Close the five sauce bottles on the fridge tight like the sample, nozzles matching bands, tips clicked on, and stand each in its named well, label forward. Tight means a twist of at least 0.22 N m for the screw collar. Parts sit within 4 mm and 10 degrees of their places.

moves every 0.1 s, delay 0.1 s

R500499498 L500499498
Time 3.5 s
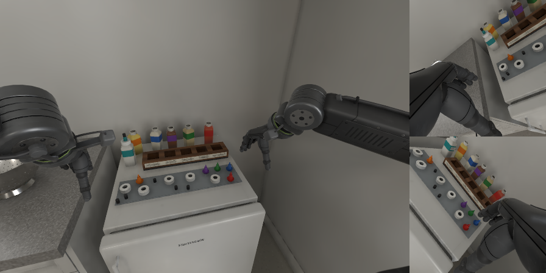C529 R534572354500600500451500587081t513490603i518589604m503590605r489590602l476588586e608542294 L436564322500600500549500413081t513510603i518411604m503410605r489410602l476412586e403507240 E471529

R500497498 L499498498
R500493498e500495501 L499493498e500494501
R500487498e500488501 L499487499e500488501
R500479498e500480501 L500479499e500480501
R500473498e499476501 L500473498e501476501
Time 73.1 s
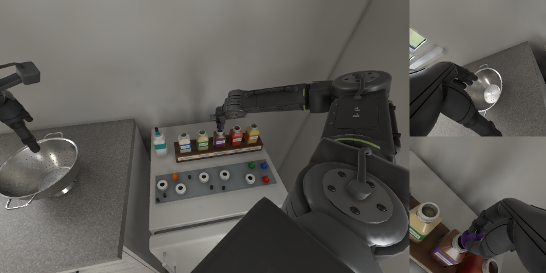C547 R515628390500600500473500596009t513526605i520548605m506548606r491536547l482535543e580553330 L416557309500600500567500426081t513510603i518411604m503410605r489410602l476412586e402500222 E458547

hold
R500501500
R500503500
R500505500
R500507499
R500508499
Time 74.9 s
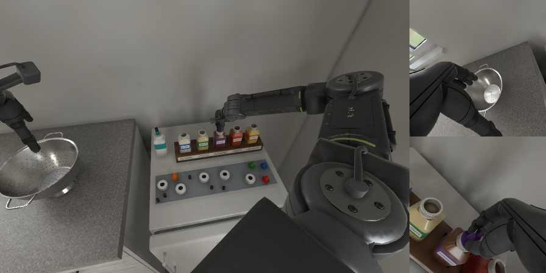C547 R515632390500600500472500596011t513525605i521548606m506548606r491536547l482535543e578554331 L416558309500600500567500426081t513510603i518411604m503410605r489410602l476412586e403500222 E458547

R500488498t500498499i500503499m500502499
R500476498t500498500i500503500m500503500
R501463497t500493500i500509500m500510500r500500502l500499503
R505459494t500492500i500511500m500512500r500499503
R515473485500502500500t499496500m499508500r500498504l501498503
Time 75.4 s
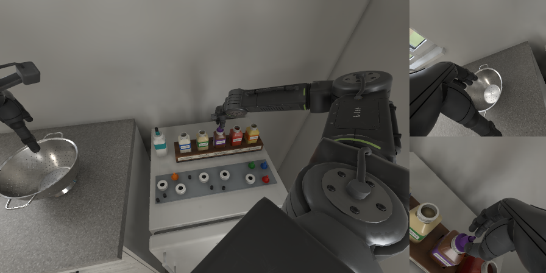C547 R515624390500600500472500596024t513519605i521555605m506556606r492535548l482534544e582552329 L416558309500600500567500426081t513510603i518411604m503410605r489410602l476412586e402500222 E458547

R526495474500504500500r500499505l500499504
R539518462500507500500r500500503l500499503
R548532454500508500500m500500499r500501503l500500503
R553539450500509500500i499500500r500500502
R553542448499509500500
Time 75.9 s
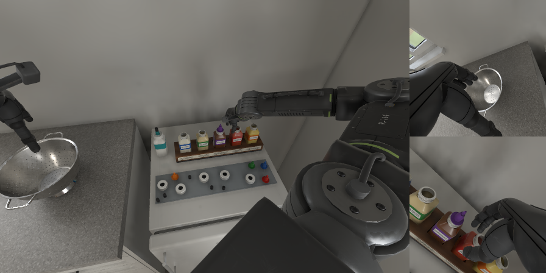C547 R529627377500600501480499598032t512517605i520562605m505561605r492535554l482533549e595551316 L416558309500600500567500426081t513510603i518411604m503410605r489410602l476412586e402500222 E458547

R553543448499510500500
R553543448499510500500e519498471 Le500500500
R552542450500509500500e514497477
R549539453500508500500e508494487
R539531461499506500500e501491498
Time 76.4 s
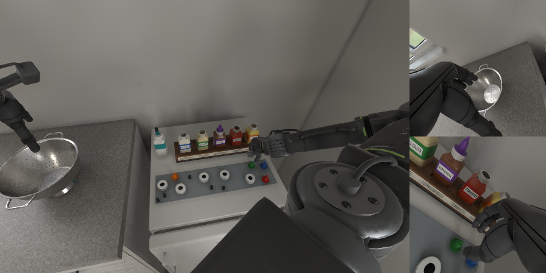C547 R550643358500600501493499600032t512517605i520562605m505561605r492534555l482533550e601550307 L416558309500600500567500426081t513510603i518411604m503410605r489410602l476412586e402500222 E458547

R528521472499505500500e498494503
R515511485e498498503
Re498499503
hold
hold
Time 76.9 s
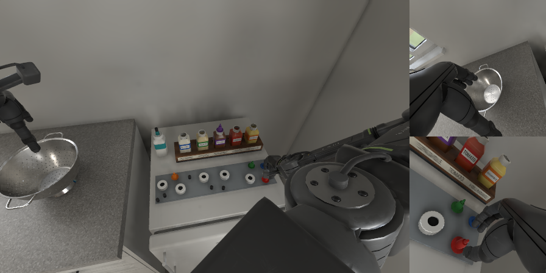C547 R562653347500600500499500600032t512517605i520562605m505561605r492534555l482533550e601547306 L416558309500600500567500426081t513510603i518411604m503410605r489410602l476412586e402500222 E458547

hold
R500506498t500504499i500497500m500498500
R499512498t500507499i500495500m500496500e492506516
R499519499t500506500m500496500e487509523
R500521499i500495500m500496500e484510525
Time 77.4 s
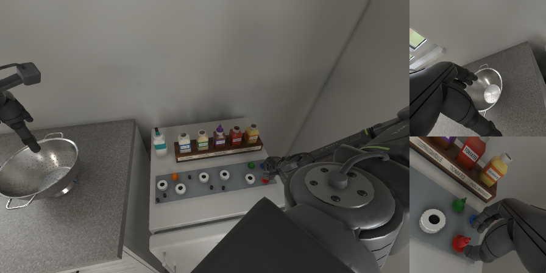C547 R561656347500600500499500600024t512522604i520558605m505559605r492534555l482533550e599549311 L416558310500600500567500426081t513510603i518411604m503410605r489410602l476412586e402500223 E458547

R500520499t500503500i500495500m500496500e485511521
R500515498t500504500i500495500m500496500e488509516
R500509498t500505500i500495500m500496500
Rt500504500i500495500m500496500
Rt500505500i500495500m500496500
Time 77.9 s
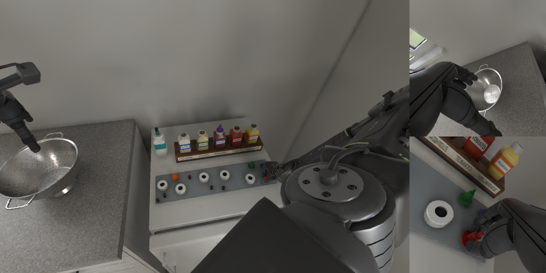C547 R561663347500600500499500600012t513527605i520551606m505553605r492534555l482533550e595552316 L416558309500600500567500426081t513510603i518411604m503410605r489410602l476412586e402500222 E458547

Rt500503499i500499499m500499500
Rt501507498i499497499m500498499r500500499l501500499
R500498499t501511496i499495498m500496498r500500497l501500498
R499493501t501512496i499494498m500495498
R497486504t501512496i499493498m499494498l501500498
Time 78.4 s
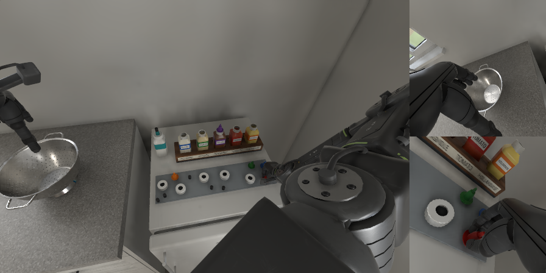C547 R561663347500600500499500600009t513529604i520550606m506552605r492534553l482533548e595552316 L416558309500600500567500426081t513510603i518411604m503410605r489410602l476412586e402500222 E458547

R490474514r500500498l500500498
R483463525r500500498
R476455538m500494497r500500498l500500498
R472452546
R469452551r500500498l500501498
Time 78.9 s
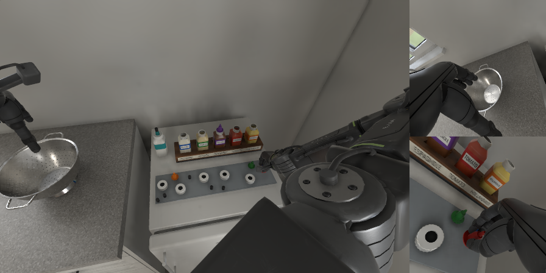C547 R555650357500600500499500600008t513529604i520549606m505551605r492534550l482533546e598547312 L416558309500600500567500426081t513510603i518411604m503410605r489410602l476412586e402500222 E458547

R468452552
R468455552
R468460551r500501499l500501499
R469471549
R470483546
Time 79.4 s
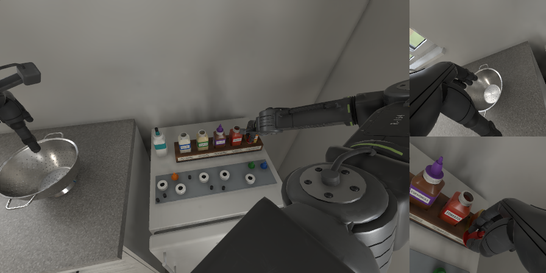C547 R542631380500600499499501600008t513529604i520549606m505551605r492534548l482534544e593549318 L416558309500600500567500426081t513510603i518411604m503410605r489410602l476412586e402500222 E458547

R476493537
R483498526r500501499
R492500513
hold
hold
